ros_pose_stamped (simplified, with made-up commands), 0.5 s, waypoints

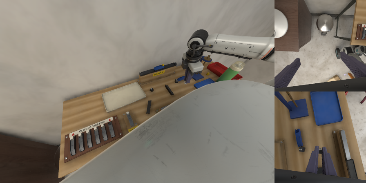R 290 -542 895, -10 -26 -96, -86 50 -5, 11. L 323 493 1125, 0 0 -100, 0 -100 0, 128. Base. Head -35 52. Camera 132 -43 1312, 50 -35 -79, -57 -82 0
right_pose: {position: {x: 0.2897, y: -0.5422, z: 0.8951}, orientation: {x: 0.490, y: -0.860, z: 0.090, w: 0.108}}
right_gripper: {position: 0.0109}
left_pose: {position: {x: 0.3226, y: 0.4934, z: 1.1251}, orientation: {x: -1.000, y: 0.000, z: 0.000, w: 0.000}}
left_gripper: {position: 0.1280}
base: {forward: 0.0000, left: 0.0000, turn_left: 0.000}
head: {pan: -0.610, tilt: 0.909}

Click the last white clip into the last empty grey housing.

right_pose: {position: {x: 0.3367, y: -0.4053, z: 0.8936}, orientation: {x: 0.699, y: -0.702, z: 0.103, w: 0.084}}
right_gripper: {position: 0.0000}
base: {forward: 0.0003, left: 0.0000, turn_left: 0.000}
